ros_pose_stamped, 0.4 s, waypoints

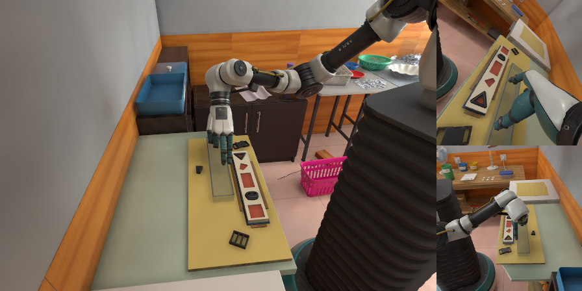R 440 -323 922, 0 0 -100, 42 91 0, 96, tips 15 -12 123, 23 102 125, 6 106 125, -10 40 66, -22 39 60. Base. Camera 714 219 1371, -34 -74 -58, -90 43 -2
pose: {position: {x: 0.4403, y: -0.3232, z: 0.9218}, orientation: {x: 0.213, y: 0.977, z: -0.001, w: 0.001}}
gripper: {position: 0.0960}
thumb: {thumb_x: 0.0152, thumb_y: -0.0120, thumb_z: 0.1229}
index: {index_x: 0.0232, index_y: 0.1022, index_z: 0.1254}
middle: {middle_x: 0.0061, middle_y: 0.1056, middle_z: 0.1248}
ring: {ring_x: -0.0098, ring_y: 0.0404, ring_z: 0.0659}
little: {little_x: -0.0217, little_y: 0.0390, little_z: 0.0596}
base: {forward: 0.0000, left: 0.0000, turn_left: 0.000}

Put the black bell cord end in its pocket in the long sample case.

pose: {position: {x: 0.4470, y: -0.3238, z: 0.9220}, orientation: {x: 0.218, y: 0.976, z: 0.000, w: 0.001}}
gripper: {position: 0.0735}
thumb: {thumb_x: 0.0151, thumb_y: 0.0048, thumb_z: 0.1249}
index: {index_x: 0.0242, index_y: 0.0919, index_z: 0.1255}
middle: {middle_x: 0.0065, middle_y: 0.0934, middle_z: 0.1252}
ring: {ring_x: -0.0098, ring_y: 0.0399, ring_z: 0.0655}
little: {little_x: -0.0216, little_y: 0.0389, little_z: 0.0596}
base: {forward: 0.0000, left: 0.0002, turn_left: 0.000}
